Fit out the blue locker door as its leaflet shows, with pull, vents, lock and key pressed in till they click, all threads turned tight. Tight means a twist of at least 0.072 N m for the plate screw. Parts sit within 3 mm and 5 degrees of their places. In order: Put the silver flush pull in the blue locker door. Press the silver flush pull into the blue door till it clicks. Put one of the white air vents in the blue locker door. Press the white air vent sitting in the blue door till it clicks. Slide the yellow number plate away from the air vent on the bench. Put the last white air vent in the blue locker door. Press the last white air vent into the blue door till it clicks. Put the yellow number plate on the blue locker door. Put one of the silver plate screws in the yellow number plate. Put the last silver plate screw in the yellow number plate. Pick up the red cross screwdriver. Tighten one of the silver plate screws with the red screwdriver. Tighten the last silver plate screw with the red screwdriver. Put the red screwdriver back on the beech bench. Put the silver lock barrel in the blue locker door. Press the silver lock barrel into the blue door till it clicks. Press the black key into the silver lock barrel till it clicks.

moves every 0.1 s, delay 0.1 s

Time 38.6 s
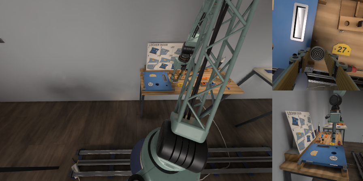C550 R595667424502600501599498511047e577479370

R447499495499492502500
R446500495499492502500
R447500495499492502500
R449500495500493502500
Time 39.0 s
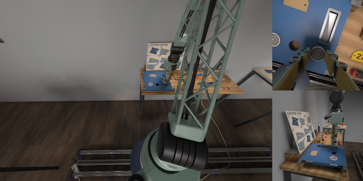C550 R572667422502600500597498522047e562476371

R453501497500493502500
R465508497499495502500
R479513498499497502500
R491511500
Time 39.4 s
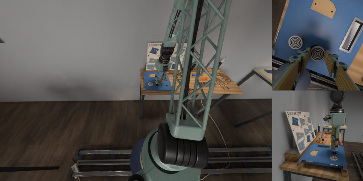C551 R559669421502600500596499528047e552477373

hold
hold
hold
R500504500
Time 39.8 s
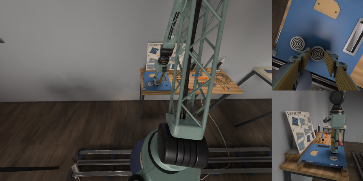C550 R559670421500600500596500529047e553478374

R500507500
R500507500
R500506499
R500506499
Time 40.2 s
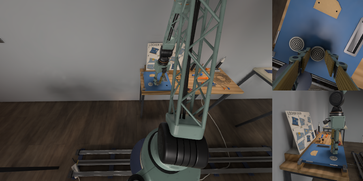C550 R559673421500600500596500529047e553480376

R500506500
hold
hold
hold
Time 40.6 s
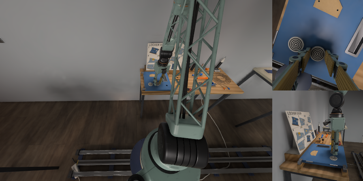C550 R559674421500600500596500529047e553481377

hold
R500500500500500500510
hold
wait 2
R500499500
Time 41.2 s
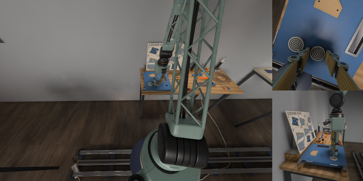C550 R559674421500600500596500529058e553480377

R500493500
R500488500
hold
R500500500
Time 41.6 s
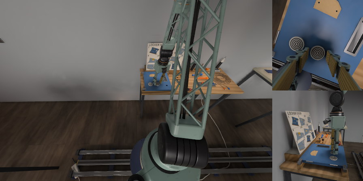C550 R559671421500600500596500529058e553478375

hold
R500501500500500500474
hold
hold
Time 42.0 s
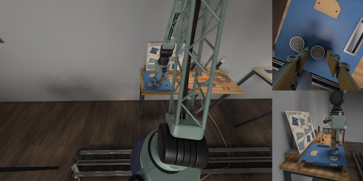C550 R559672421500600500596500529045e553479375

hold
hold
hold
R500501500
R500504500
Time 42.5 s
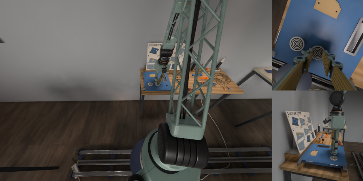C550 R559672421500600500596500529032e553479375

R500507500
R500509500
R500508500
R500510500
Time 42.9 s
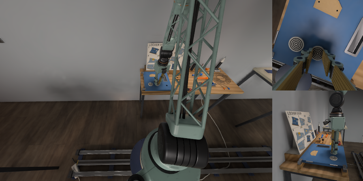C550 R559674421500600500596500529032e553480377

R500511500
hold
R500511500
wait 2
R500503500500500500510
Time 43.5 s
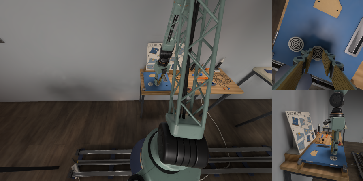C550 R559674421500600500596500529032e553480377

R501496500500500500540
R508491501500500500540
R517488502500502500540
R531492503500504500537
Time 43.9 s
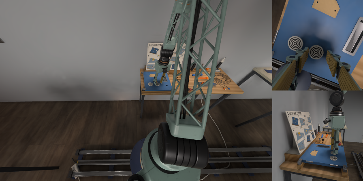C550 R562671421500600500596500528073e555478374

R542497504500505500500
R548500505500505500500
R550500504500505499500
R551500505500506499500
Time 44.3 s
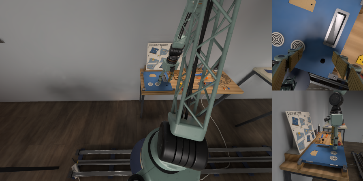C550 R582670423499600500598501520096e569479373

R551501505500506499500
R551500504500506498500
R550499504501506498500
R550500505500506498500
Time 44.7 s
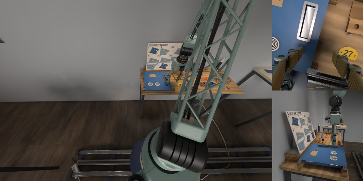C550 R604670425499600500599501511096e583482371

R551500505500505498500
R549500505500505498500
R545500504501505498500
R533506503501504498500
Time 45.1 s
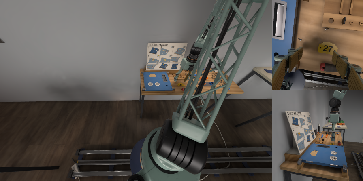C550 R625670427499600500600501504096e596486370

R520509502500502498500
R509506501500501498500
hold
hold
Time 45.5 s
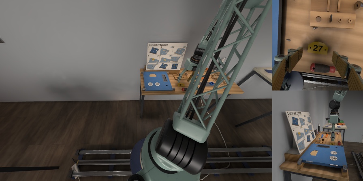C550 R631672428499600500600501501096e599489371

hold
hold
hold
R500509501
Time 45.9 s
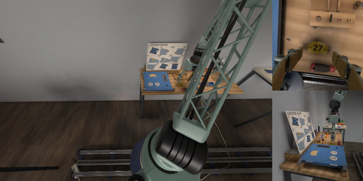C550 R630672428500600500600500501096e599489371

R500518501
R500524501
R500522499
R500519499
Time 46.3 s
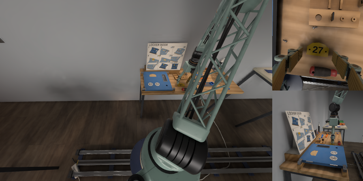C550 R630682428500600500600500501096e601495375

R500516500
R500512500
R500509500
R500505500
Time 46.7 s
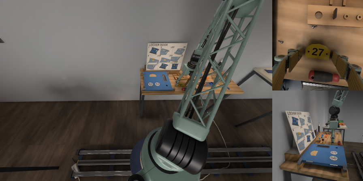C550 R630687428500600500600500501096e603499378

hold
hold
R500500500500500500460
R500500500500500500460
R500500500500500500460
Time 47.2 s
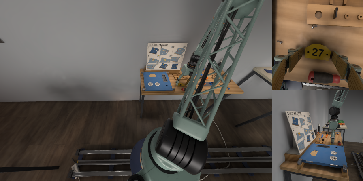C550 R630687428500600500600500501089e603499378

R501500500500500500490
R500501500500500500490
R500500500500500500490
R500500500500500500490
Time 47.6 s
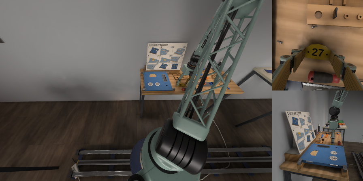C550 R630687428500600500600500501079e603499378

hold
hold
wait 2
R499490500
R496478501
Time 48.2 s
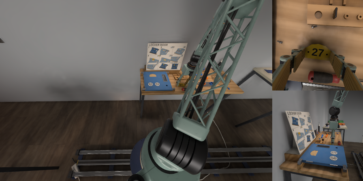C551 R630686427500600500600500501079e602498377

R488467504
R480465508
R468472512
R458483515
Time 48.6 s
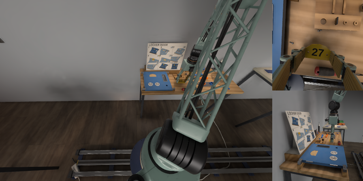C550 R619671432501600501600499501079e593488373

R453494517
R452497517
R452499518
R452500518
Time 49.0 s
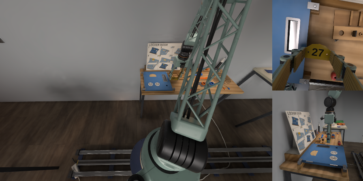C550 R599670439502600500600498501079e579486377

R452500517
R452500517
R452500517
R452500518
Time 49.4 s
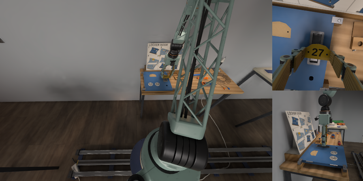C550 R580669446501600500600499501079e565487382

R452500518
R453499517
R455499517
R459500515
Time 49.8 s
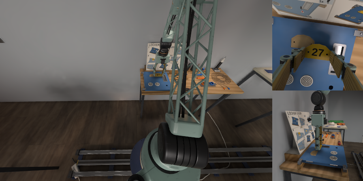C550 R560669454501600500600499501079e552489385

R470507510
R482513506
R493511503
hold
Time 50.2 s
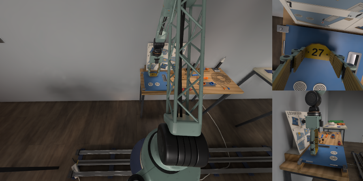C551 R550673457500600500600500501079e546492389

hold
hold
R500502500
R501504500499500500500
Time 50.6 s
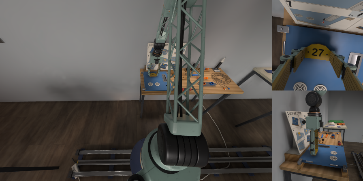C550 R551673457500600500600500501079e547492389

R501506500
R500506500
hold
R500501500
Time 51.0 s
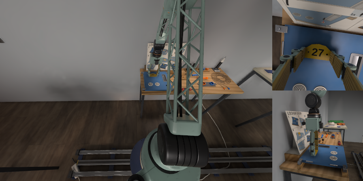C550 R551675457500600500600500501079e547493390

R500501500500500500500
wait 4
R500501500500500500510
R500501500500500500509
hold
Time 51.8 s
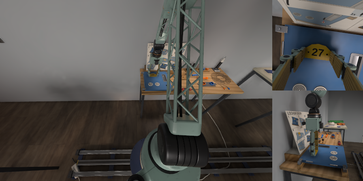C550 R551675457500600500600500501081e547493390

hold
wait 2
R500496500
R500490500
R500489500
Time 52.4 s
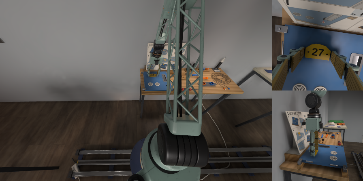C550 R551673457500600500600500501088e547492389

hold
R500501500500500500500
R500501500500500500460
R500500500500500500460
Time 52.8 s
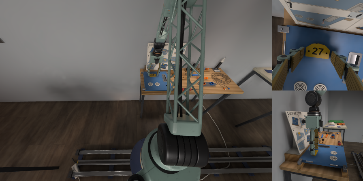C550 R551672457500600500600500501087e547492388

R500500500500500500460
R500500500500500500469
hold
hold
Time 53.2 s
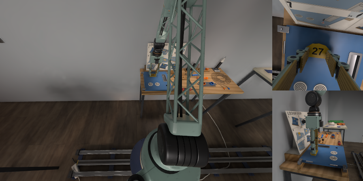C550 R551672457500600500600500501045e547492388

R500501500
R500503500
R500506500
R500506500
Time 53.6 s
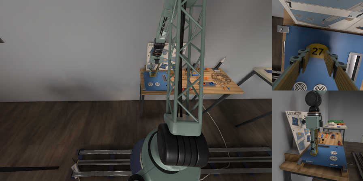C550 R551673457500600500600500501045e547492389

R500504500
R500503500
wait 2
R500499500500500500509
R501495500500501500490
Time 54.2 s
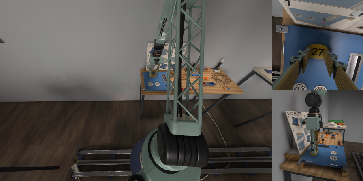C550 R551674457500600500600500501045e547493389

R506491497500505500484
R512489495500511500500
R521492491500519500500
R529497488500525500500
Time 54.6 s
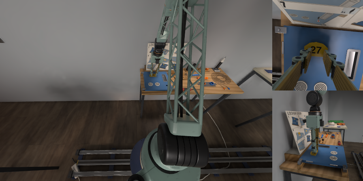C550 R554670455500600500599500489029e550489386

R533500486500529500500
R533499485500530500500
R533499485499530499500
R534500485499530499500
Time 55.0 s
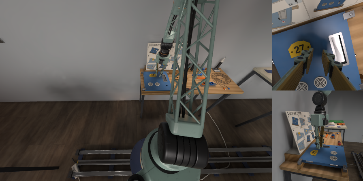C550 R568670449499600501585501448029e560487383

R534500485499530499500
R534499485499530499500
R533499485499530499500
R533500485500530499500
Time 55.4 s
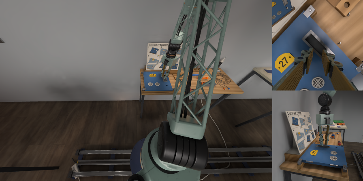C550 R585670441500600500548500412029e569486379

R533499485500529499500
R533499486499529499500
R533500486499529499500
R530501487499527499500
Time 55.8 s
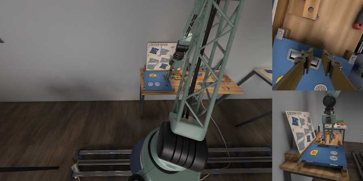C550 R600669435500600500505500400029e579485376

R523504489499520499500
R515508493500513499500
R507507497500506499500
hold
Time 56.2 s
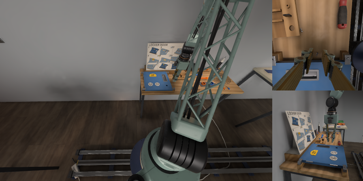C550 R607672432499600500483500402029e584486375

hold
hold
R497509500500500500491
R495519501500499500500
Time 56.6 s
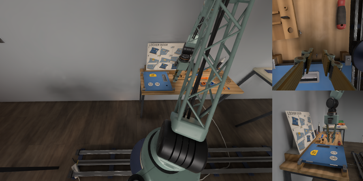C550 R606673432500600500482500402029e584487376

R495524501
R495523500
R497520500
R498517501
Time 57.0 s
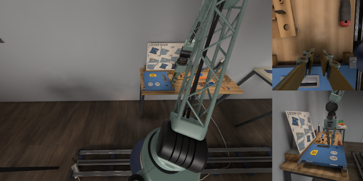C551 R604683432500600499483499401020e585494382

R499512500
R500510500
R500505500
hold
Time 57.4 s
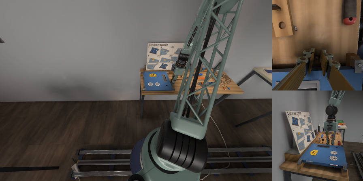C550 R604687432500600500483500401020e586496384

R500501500500500500480
hold
hold
hold
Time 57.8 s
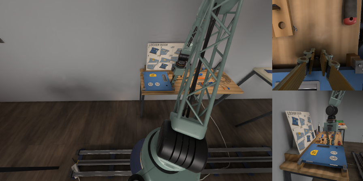C550 R604687432500600500483500401008e586496384

hold
hold
hold
hold
R500488501500499499500
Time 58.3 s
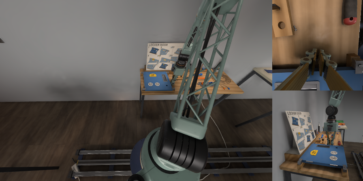C550 R604687432500600500484500401007e586496384

R499476503500499498500
R497466510499498493500
R496466517497497488500
R496472521497496484500
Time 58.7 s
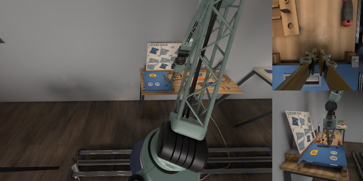C550 R603673437511599499487500401007e578489380

R497484523497495482500
R496492525498495481500
R495495525499495480500
R495496528500494478500
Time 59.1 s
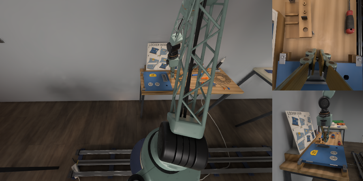C550 R601669447536593497494499400007e562490385

R495500531500494477500
R495508526500495480500
R496517516501496486500
R497515507
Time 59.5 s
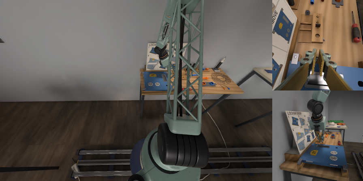C550 R600672456556583499500499400007e549501396

R496507502
R497501499500499505500
R500501500500500510500
R501501500500500514500
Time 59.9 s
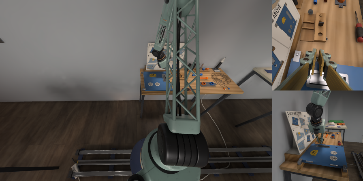C550 R599674457550587500501500400007e550501396

R501500500500500515500
R500500500500500515500
R500501500500500514500
R500502500500500514500
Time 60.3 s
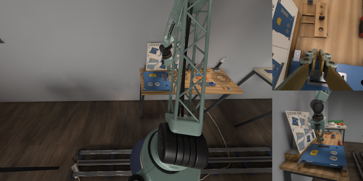C550 R599674457533595500501499400007e561497391

R500501500500500514500
R499501500500500514500
R499501500500500514500
R500501500500500513500
